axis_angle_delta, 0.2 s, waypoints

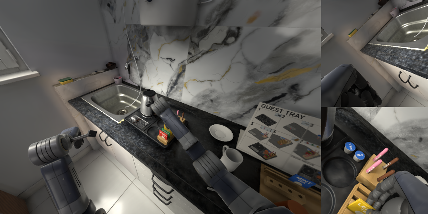R 606 -33 952, -8 3 -100, 80 -59 -8, 0, tips 15 39 124, 24 55 125, 6 55 126, -10 42 56, -22 42 51. L 442 396 1006, 21 13 -97, -83 -50 -25, 0, tips 21 -44 80, 17 -48 125, 6 -44 74, -10 -40 66, -22 -39 60. Base. Camera 121 4 1473, 80 2 -61, 3 -100 0

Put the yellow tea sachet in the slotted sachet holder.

right position: -0.1 -0.2 -1.0; rotation: 0.73 -0.68 0.00 2.1; thumb: 0.2 1.0 -0.4; index: -0.2 -0.7 -0.3; middle: 0.0 -0.6 -0.3; ring: 0.0 0.0 0.0; little: 0.0 0.0 0.0
left position: 0.0 -0.1 0.0; thumb: 0.1 0.0 0.0; index: 0.0 0.0 0.0; middle: 0.0 0.0 0.0; ring: 0.0 0.0 0.0; little: 0.0 0.0 0.0
base: 0.0 0.0 0.0
